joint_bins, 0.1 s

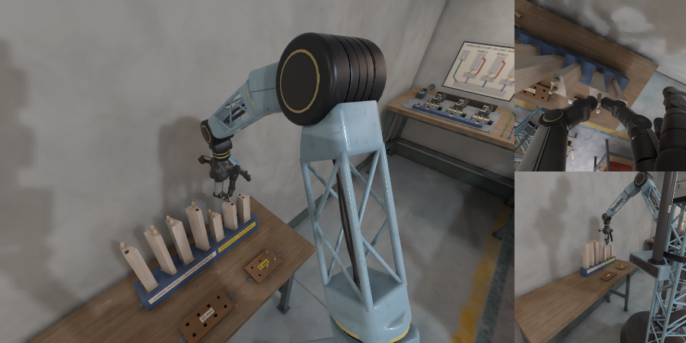R joints -7 31 17 100 -12 54 64, 680 223 263, -3 -4 -100, 83 -56 0, 4, tips 0 -17 176, 30 110 168, 0 10 179, -30 111 168. Torso joints 466. Base. Camera 24 193 908, 76 -10 -64, -13 -99 0

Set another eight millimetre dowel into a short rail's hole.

128 128 128 129 128 128 128 0 128 128 128 128 128 128 128 128 128 128 128 128 128 128 128 128
